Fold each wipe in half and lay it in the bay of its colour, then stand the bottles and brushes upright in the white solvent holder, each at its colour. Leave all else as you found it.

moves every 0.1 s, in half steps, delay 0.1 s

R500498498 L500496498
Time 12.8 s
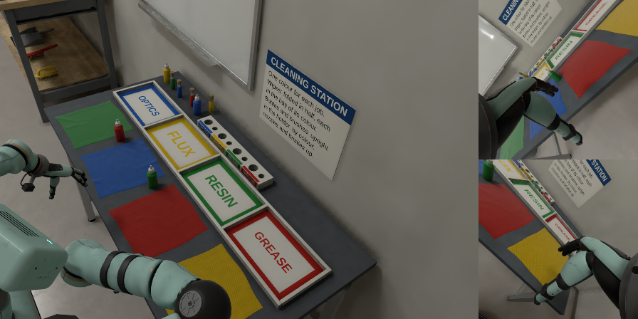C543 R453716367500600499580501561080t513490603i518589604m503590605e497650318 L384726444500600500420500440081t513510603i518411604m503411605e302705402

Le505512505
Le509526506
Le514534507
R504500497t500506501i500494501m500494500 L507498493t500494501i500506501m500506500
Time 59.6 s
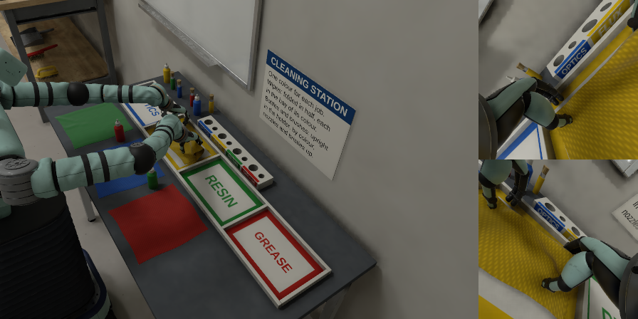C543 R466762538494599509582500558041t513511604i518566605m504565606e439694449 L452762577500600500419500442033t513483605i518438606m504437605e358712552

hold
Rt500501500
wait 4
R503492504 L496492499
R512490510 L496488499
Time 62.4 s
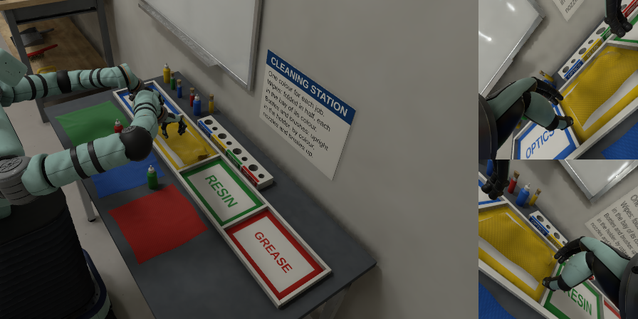C543 R452732524500600501583499556040t513513604i518566605m504565606e442670438 L428732559501600500417501444035t513485605i518437606m503437606e341711569

R490498492 L491498494
hold
hold
hold
hold
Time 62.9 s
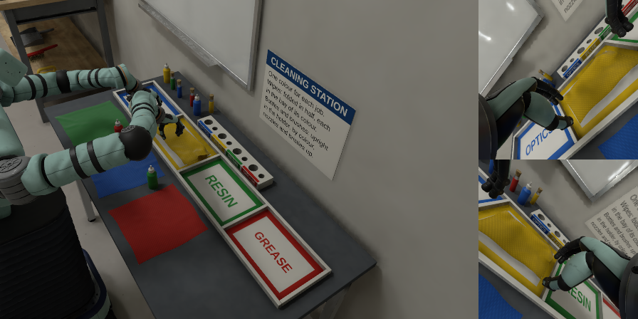C543 R451732523500600500583500556040t513513604i518566605m504565606e442669437 L427732558500600500417500444035t513485605i518437606m503437606e340712570

L500496498
L502496500
hold
hold
hold
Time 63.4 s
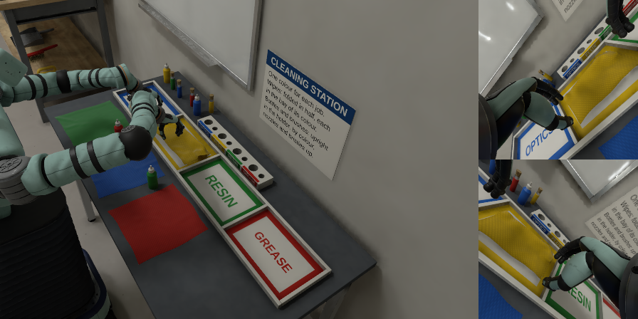C543 R451732523500600500583500556040t513513604i518566605m504565606e442669437 L428732558500600500417500444035t513485605i518437606m503437606e341711569

R488496492500502500500t500494500i500505500m500506499 L490496492500502500500t500504500i500495500m500496500
R478496484t500489500i500511500m500512499 L481496485t500510500i500490500m500490500
R469496478t500484500i500516500m500516500 L471498479t500515500i500485500m500485500
R462498473t500483499i500514500m500517500 L464498473t500517500i500483500m500483500
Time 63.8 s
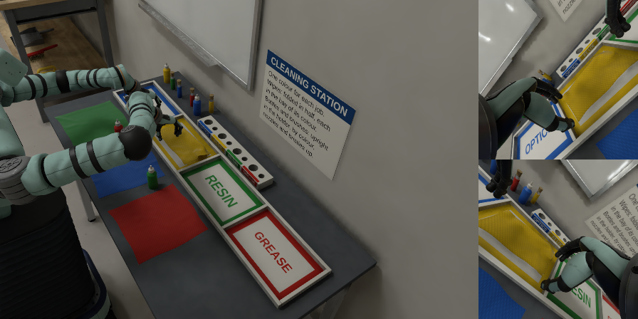C543 R448732521500600500583500555055t513506605i518574605m504574605e442668436 L425732556500600500417500445048t513491605i518430606m503430606e340712570

R457498468500502500500t500486499i500510500m500513500 L457496468500502500500t500517498i499487499m500483499
R450500463i500507499 L453498467t500511498i500490498
R447500462498502500500i500504499 L452500463500502502500
R450500463498502500500 L452500463500502502500
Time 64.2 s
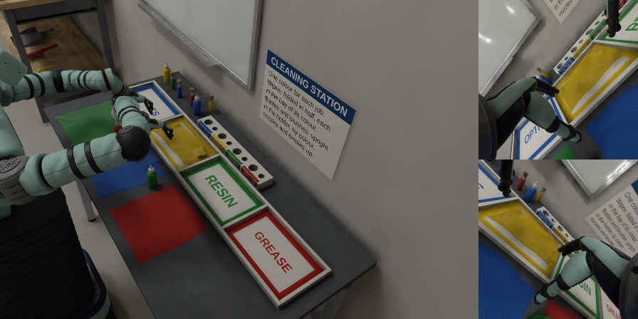C543 R438732514500600501584499555080t513490603i518587605m504589605e442665433 L416732550501600500416501445081t513509603i518414605m503412605e335713572

R450500463 L452500463
R450502463 L450502463
R450506463 L450506463
R452512463 L452512465
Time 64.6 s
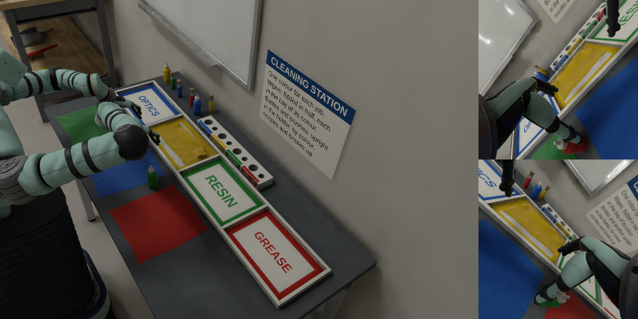C543 R427733506501600501584499554080t513489603i518587605m504589605e441663431 L405733542501600500416501446081t513510603i518411604m503411605e331712575

R456522466 L455522466
R460532471 L459530469
R467542476 L466540474
R476548480 L474548481
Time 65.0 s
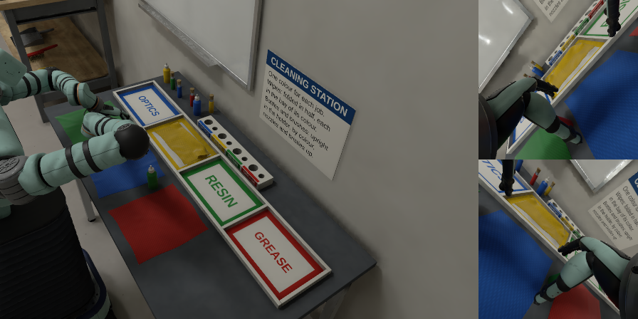C543 R418740499501600500584499554080t513489603i518587605m504589605e441664433 L396739535501600500416501446081t513510603i518411604m503411605e327713576

R485548489 L485548489
R493546495500502500500 L493546493e481544487
R495538497 L495540497e483540487
R498530498 L498532498
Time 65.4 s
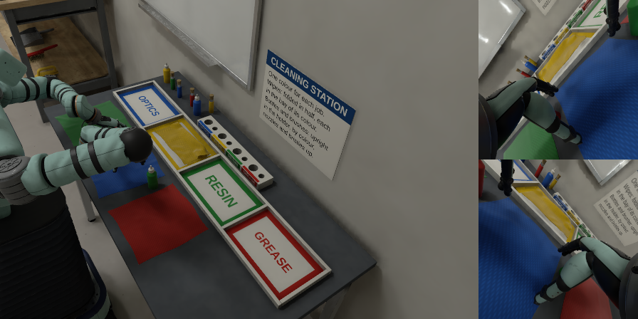C543 R415751497500600500585500553080t513489603i518588605m504589605e442670438 L393751533500600500416500446081t513510603i518411604m503411605e324722574

R498524498 L497522496500502500500
R500516498 L498514498
R500506498 L500506498
L500500498
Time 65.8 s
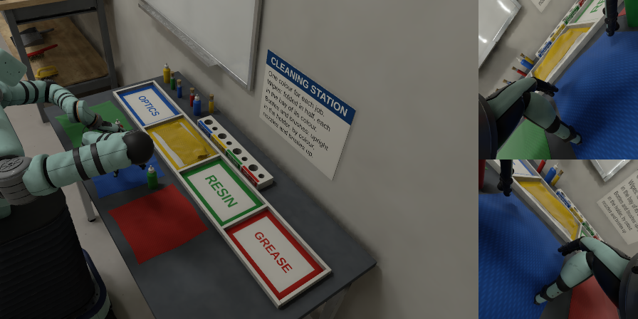C543 R415756497500600500585500553080t513489603i518588605m504589605e442675440 L393756533500600500415500447081t513510603i518411604m503411605e321726573

hold
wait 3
R500498500
hold
R500498498
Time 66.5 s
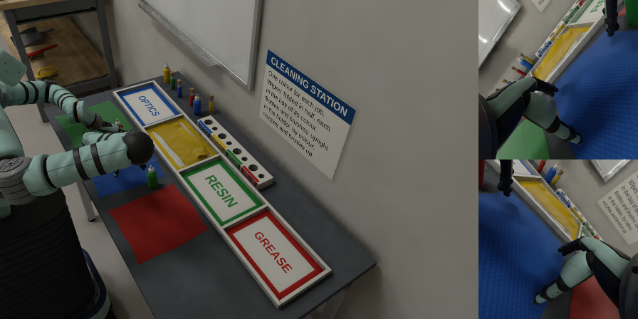C543 R415756497500600500585500553080t513489603i518588605m504589605e442675440 L393756533500600500415500447081t513510603i518411604m503411605e321726572

hold
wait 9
R500504498 L498504498
R500514498e499504506 L500514498
R500520498e495496515 L500520498
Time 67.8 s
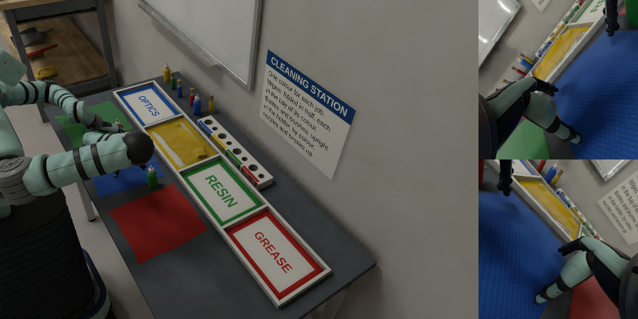C543 R416757497500600500585500553080t513489603i518588605m504589605e442675440 L393757533500600500415500447081t513510603i518411604m503411605e321727572

R500522498e492490520 L498522500
R499522496e492492520 L498522500
R499518496e488490523 L500518498
R502516498e491492518 L500516498
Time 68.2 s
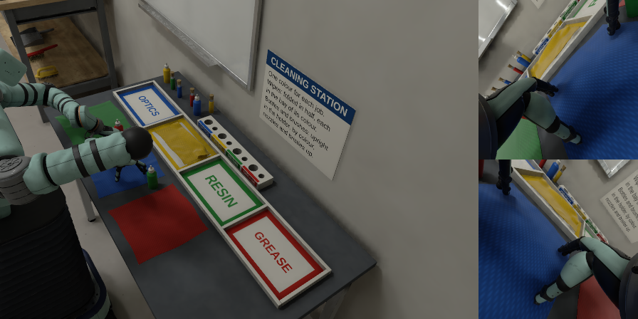C543 R416762496500600500585500553080t513489603i518588605m504589605e441674444 L393762533500600500415500447081t513510603i518411604m503411605e319729571

R502512498e494492513 L500512498
R499508496e494496511 L500508498
R500504498e497498507 L498504498
Re500502502 L498504498
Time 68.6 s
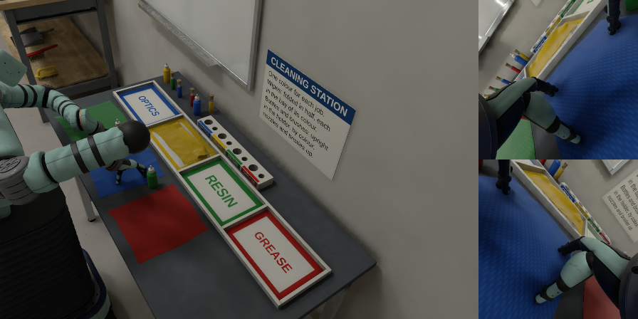C543 R416765496501600500585499553080t513489603i518588605m504590605e439672448 L393765533500600500415500447081t513510603i518411604m503411605e318731571

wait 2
Rm499500501 Lm501501501
hold
Rt500501500 Lm501501502
Rm499500501
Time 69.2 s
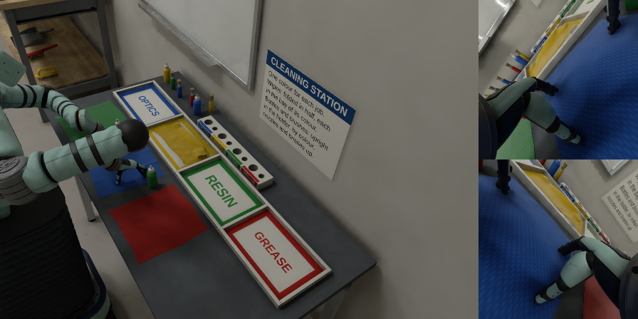C543 R416765496501600501585499553080t513489603i518588605m504590605e438672448 L393765533501600500415501447081t513510603i518411604m504410605e318731571

R500504498498500502500t500510502i500495501m500495501 Lt500491502i500504501m500506501
Rt500515502i500490501m500489501 Lt500485502i500510501m500512500
Rt500517501i500490500m500488500 Lt500484501i500512501m500512500
R500502498t500509501i500492499m500498500 Lt500493501i500512500m500500501
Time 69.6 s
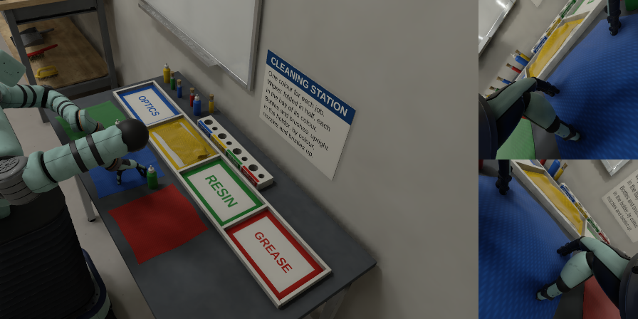C543 R416765496501600500584499553077t512495604i518582606m504588605e438672448 L393765533501600500415501447078t512505604i518418605m503412605e318731571

Rt500499500i500490499m500501500 Lt500500501i500511500m500498501
Rt500497500i500488500 Lt500502500i500512500
Ri500487500 Li500512500
R500504498t501506500i500497500m500498500 Lt500497500i500502500m500501500
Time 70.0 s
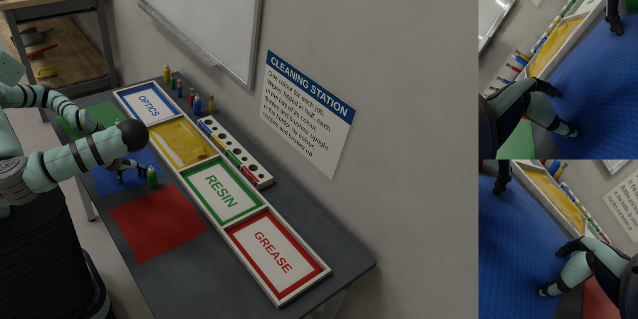C543 R416765496501600500585499553068t512498604i518572605m504586605e438671448 L393765533501600500415501447068t512502605i518430605m503413605e318731571

Rt501523500i500488499m500492501 Lt501479501i499512499m500508500
Rt502539496i500478497m500486501 L498504498t502463497i499522496m500513500
Rt503545491i499473495m500483500 Lt503456493i499527494m500516500
Rt504540488i499480494m500482498 Lt504458490i500520494m500515499
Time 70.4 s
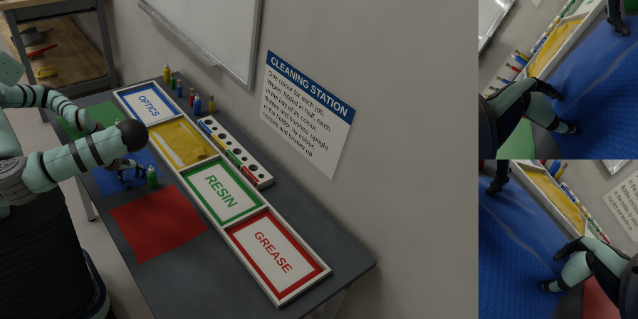C543 R416765496500600500584500554040t512515605i518556604m504579606e438671448 L392765532500600500415500447045t512491606i517445604m503422605e318731571

Rt504528486i500482493m500478496 Lt504462484i500519493m500519496
R500502498t502513493i500487495 L500502500t502483491i499514496m500518497
Rt501507497i498489497m500486499 Lt502491496i501511498m500513499
Rt500501501i497492499 Lt502496499i500508499m500504501
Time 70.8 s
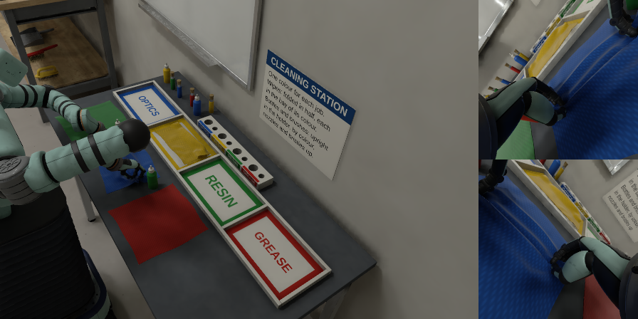C543 R417765496501600500584499553001t514539598i519547602m504559602e438672448 L393765533500600500415500447004t513465600i519456602m504442602e318731571

Rt501497503i499494500m500500502 Lt501501501i497505500
Rt501495503i500496500 Lt501503502i498504500
Rt501495503i500497500 Lt501503502m500500501
Rt500495502m500500501 Lt501503501i500503500
